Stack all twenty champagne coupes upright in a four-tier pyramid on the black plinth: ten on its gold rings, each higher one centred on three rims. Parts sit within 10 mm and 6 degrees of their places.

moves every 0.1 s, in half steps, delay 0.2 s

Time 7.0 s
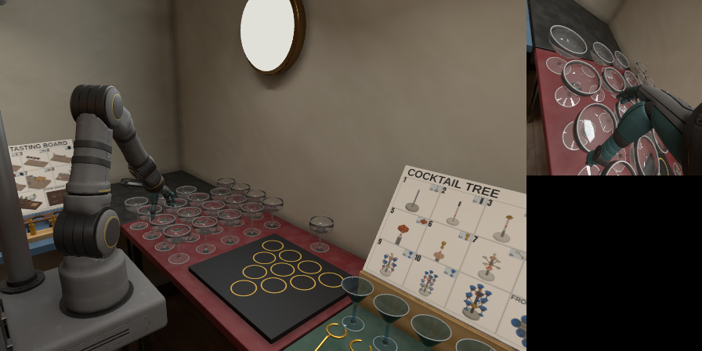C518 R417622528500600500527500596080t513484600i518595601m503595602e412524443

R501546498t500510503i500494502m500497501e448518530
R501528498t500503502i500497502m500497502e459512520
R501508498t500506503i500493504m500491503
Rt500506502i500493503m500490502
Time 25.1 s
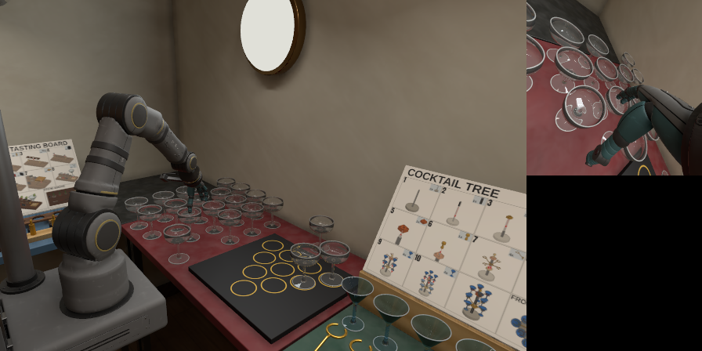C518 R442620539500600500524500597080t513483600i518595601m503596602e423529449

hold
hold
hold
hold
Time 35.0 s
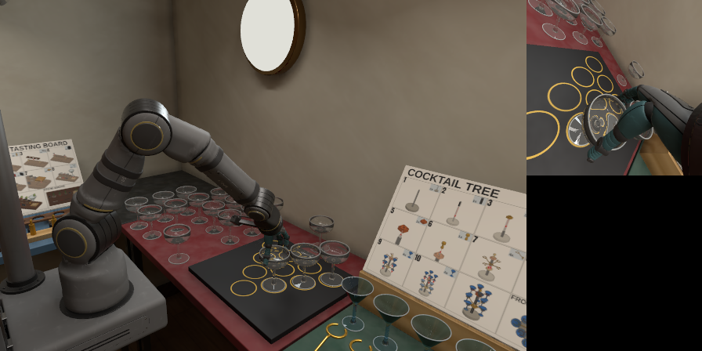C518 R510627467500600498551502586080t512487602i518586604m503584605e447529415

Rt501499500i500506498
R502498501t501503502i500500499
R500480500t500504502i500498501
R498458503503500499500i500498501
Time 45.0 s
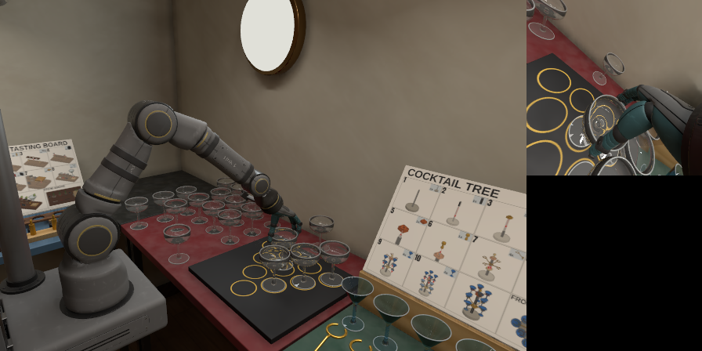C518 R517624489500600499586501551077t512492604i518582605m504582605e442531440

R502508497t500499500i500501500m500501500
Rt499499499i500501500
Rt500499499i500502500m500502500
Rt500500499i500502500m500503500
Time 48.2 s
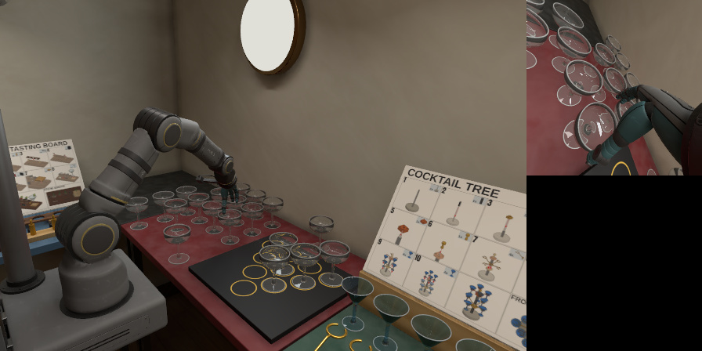C518 R472622540500600500524500597080t512484600i518595601m504596602e441537451

R501520498
R502540497t500502501i500498501m500497501
R502552497t500503501i500497501
R501546498t500501501
R501528498t500505503i500493503m500492502
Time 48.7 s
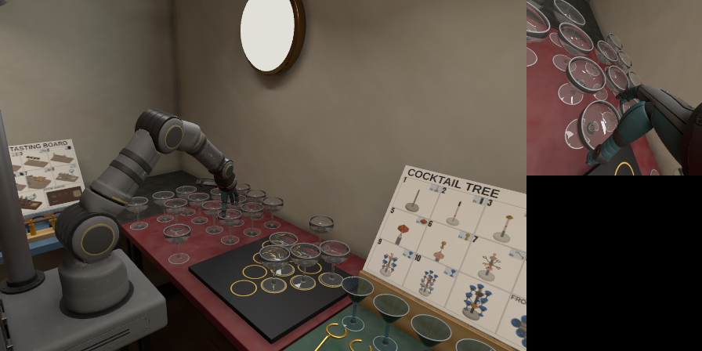C518 R472627540500600500524500597080t513485601i518594602m504594603e443539452

Rt500510504i500491503m500488502
Rt500511503i500491503
Ri500492502
R500498500t500502501i500493502m500498501
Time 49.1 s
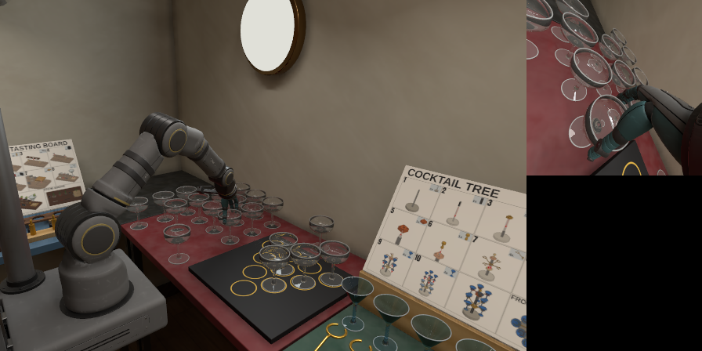C518 R472631540500600500524500597080t512491604i518586604m504584605e444541453

Rt501515503i499485502m500493500
Rt501530503i499477502m500489500
R501498498t502537502i499476501m500488500
R501490498t502538501i499476500m500485499
R501478498t502538502i499474500
R501462498t501537502
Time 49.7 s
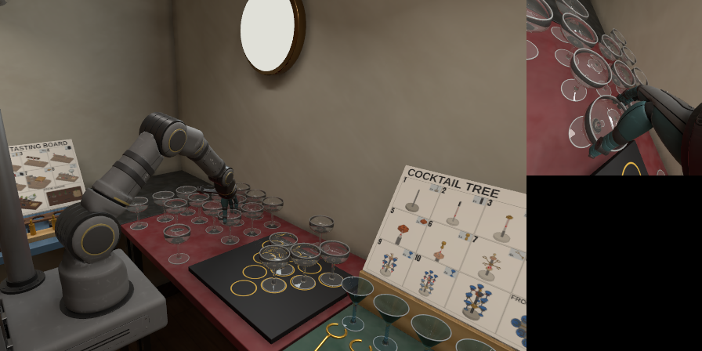C518 R472631540500600500524500597077t512492604i518582605m503582605e444541453

R504452493t501536502i499475500
R509452475t501535502i499476500m501486499
R518460453500504500500
R527468421500510500500t501538502i499475500
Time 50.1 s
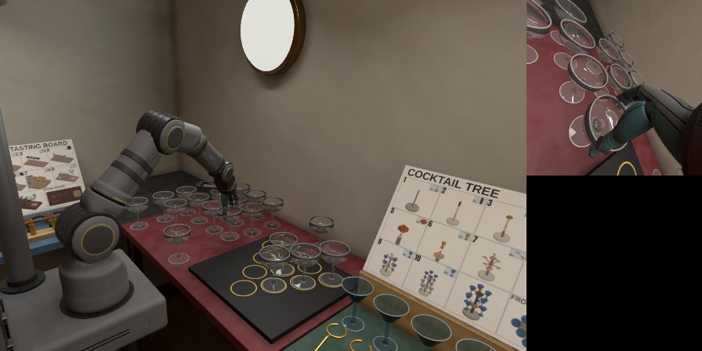C518 R472626540500600500524500597078t512492604i518582605m503582605e443539452

R534474397500516500500
R541476380500520500500
R543478373499524502500
R544482371499524502500
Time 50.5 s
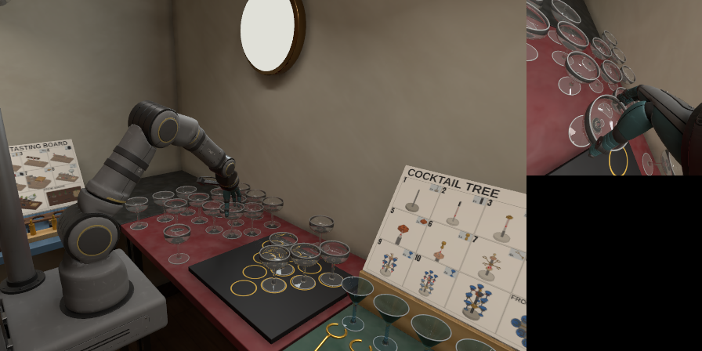C518 R477619526500600500530499595077t512492604i518582605m503582605e440530439

R544488371499524502500
R544494371497524501500
R544498375497522501500
R539506396498518499500
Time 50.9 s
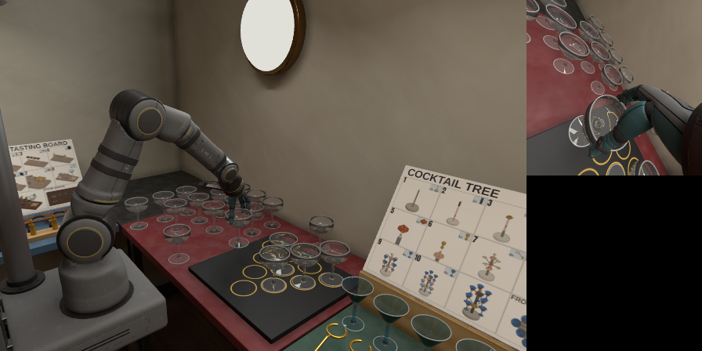C518 R484617504500600501544499590077t512492604i518582605m503582605e436525426

R537516420500512500500
R533528450
R529532470
R519524488
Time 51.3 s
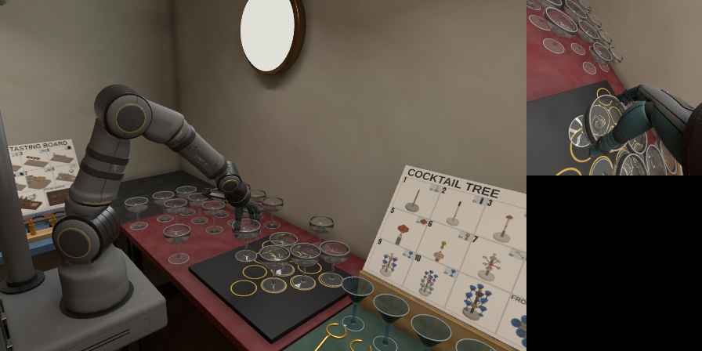C518 R490617488501600500552500585077t512492604i518582605m503582605e435523421

hold
hold
hold
R508510498497500501500
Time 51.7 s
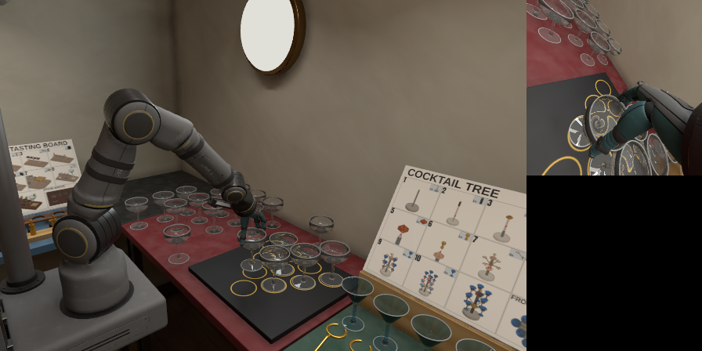C518 R494622485500600500553500585077t512492604i518582605m503582605e439525419

R514520496
R514526496
R511522497t501529503i499481501m500489500
R505514499t500510502i500493501m500496500
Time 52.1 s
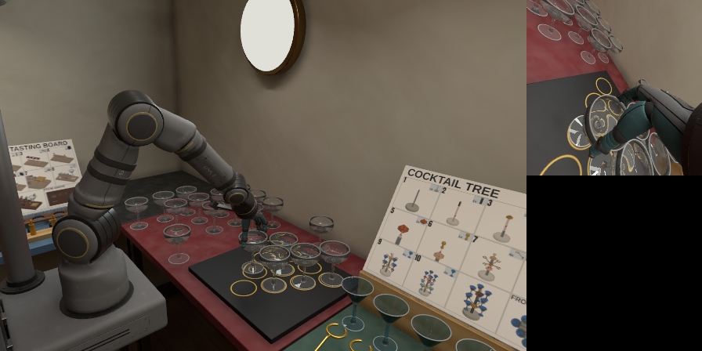C518 R495625484500600499553501585077t512492604i518582605m503582605e442527419

R503508499t500499500i500501500m500501500
Rt500499499i500501500m500501500
Rt500499499i500502500m500502500
Rt500500499i500502500m500502500
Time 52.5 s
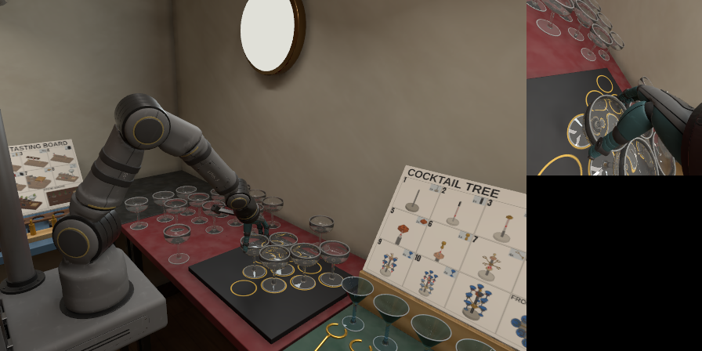C518 R496627484500600499553501585080t512488603i518584605m503583605e444528419

Rt500496498i500504500m500508499
Rt499493496i499510497m500509498
Rt500492495i499509496
Rt500496498i499505498
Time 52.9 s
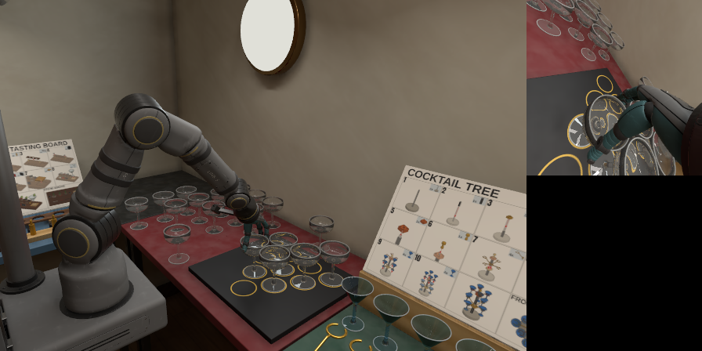C518 R496627484500600499553501585080t512484600i518590604m503590605e444527419

R500498500t501500501i500500499
R500480500t501504503i500499500
R500458500503500499500t500505503
R485448510503502499500t500504501
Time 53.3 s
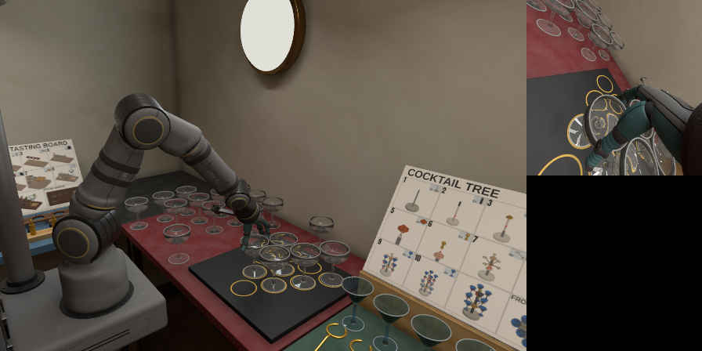C518 R496626484500600499553501585080t513482600i518593602m503593603e443527419

R466454524502506501500t500501500i500502499m500502499
R440470540500514500500t500499499
R426482550500520500500
R417488549500524500500i500501499
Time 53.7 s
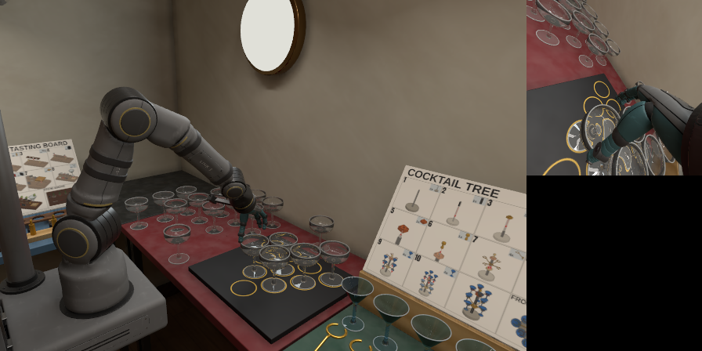C518 R491618487500600500556500583080t513485601i518594602m503595603e434523421

R419492546500524500500
R423494539500524500500
R424496537500522500500
R416498537502524501500
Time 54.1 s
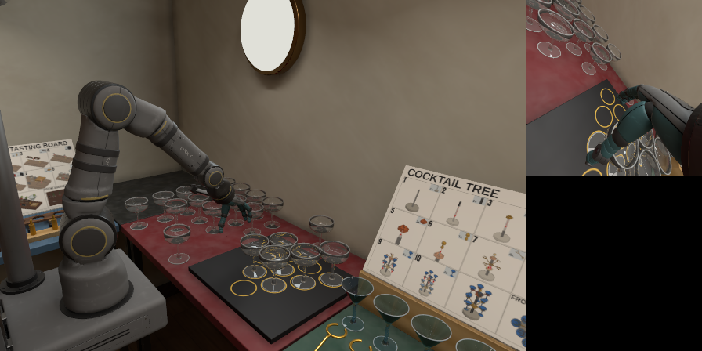C518 R477617495500600499567500575080t513484600i518595601m503595602e422521428

R407502537500528500500
R398506538500532500500
R387510537501534498500
R381514535503532499500
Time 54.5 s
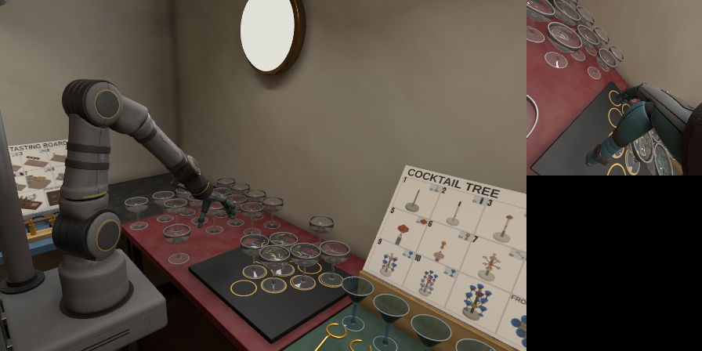C518 R461617501500600499577501563080t513484600i518595601m503595602e416520429

R377518529502528501500
R391520521502520501500
R414518513
R445514508
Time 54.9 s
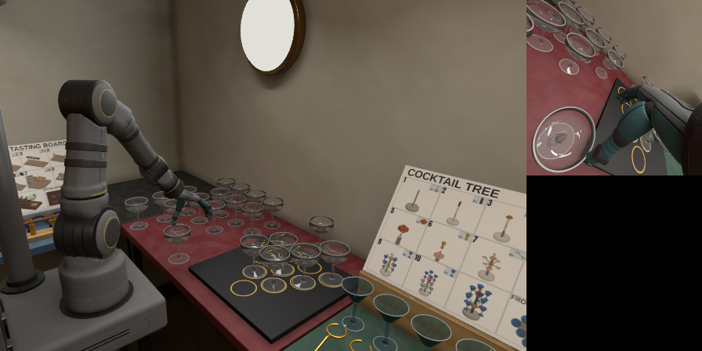C518 R443620506500600500586500550080t513484600i518595601m503595602e413521432

R473506503
R491502500499500502500
hold
hold
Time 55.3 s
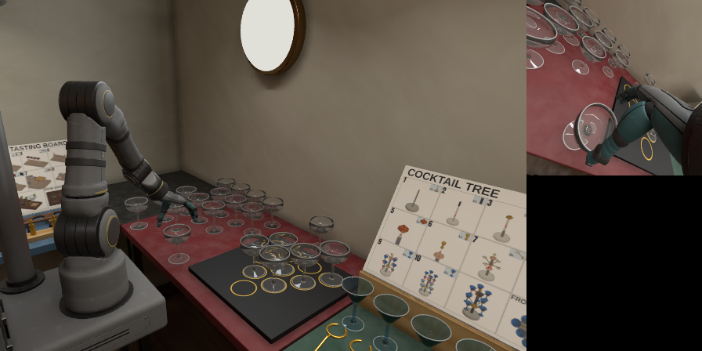C518 R434622507500600500588500548080t513484600i518595601m503595602e411521435

hold
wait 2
R503500502
hold
hold
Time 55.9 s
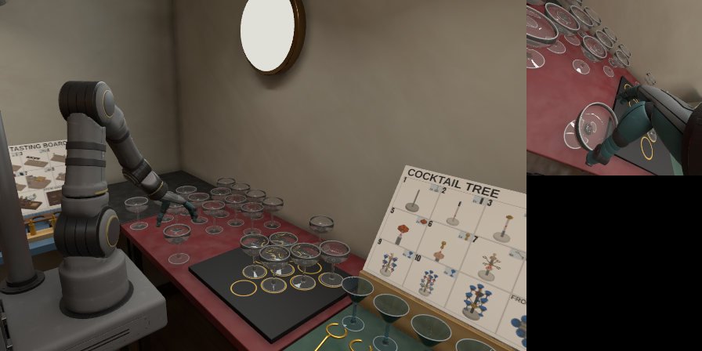C518 R434622507500600500588500548080t513484600i518595601m503595602e411521435

hold
hold
R503520499
R503542499t500502501i500498501m500498501
R503552499t500504501i500499500m500498500
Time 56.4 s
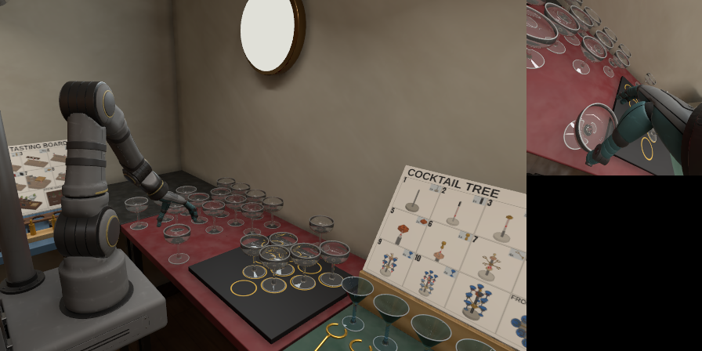C518 R434623508500600500588500548080t513484600i518595601m503595602e411522436

R501546498t500510503i500496502m500496501
R501528498t500504502i500497502m500495502
Rt500507503i500492504m500491502
R503500499t500506502i500491503m500490502
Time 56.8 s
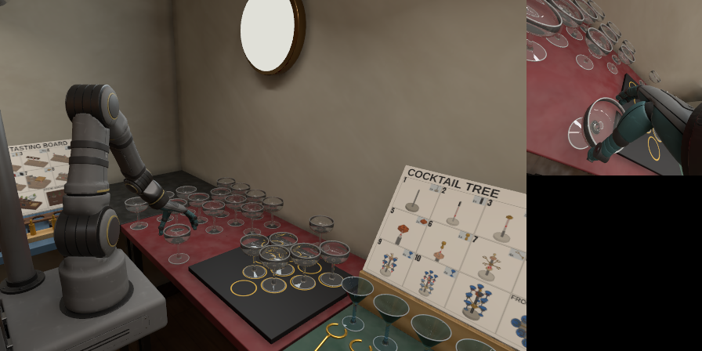C518 R434631508500600500588500548080t513490602i518592602m503592603e411524442

Rt500498499i500490502m500493501
Rt500494498i500503499m500494501
Rt500509502i500492502m500497500
Rt501524504i500483503m500493500
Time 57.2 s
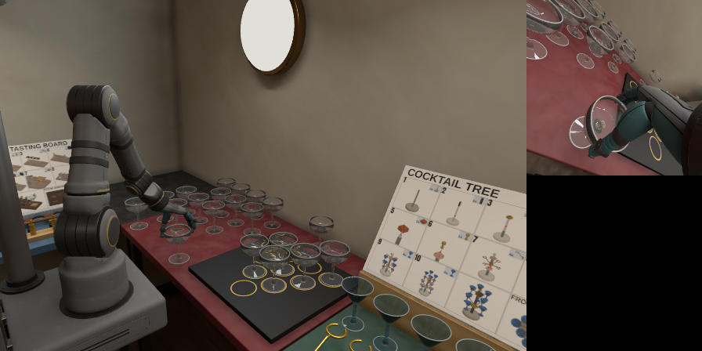C518 R434631508500600500588500548080t513489602i518584605m503583605e411524442

Rt501537502i499473502m500489499
Rm500487500
R503498499t501536502i499474499m501483498
R503490499t501534502i499476499
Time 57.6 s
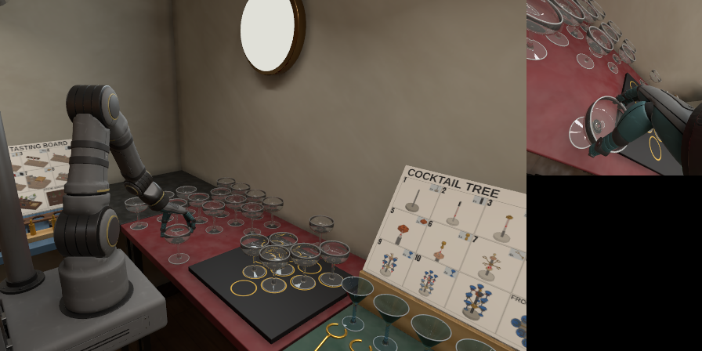C518 R434631508500600500588500548077t513493604i518582606m503582605e411524442

R503480499t500533503i499478500m501485499
R504464498t500533503i499480500m501487499
R508454498t500531503i499482500
R528454500t500530503i499483500m501488499
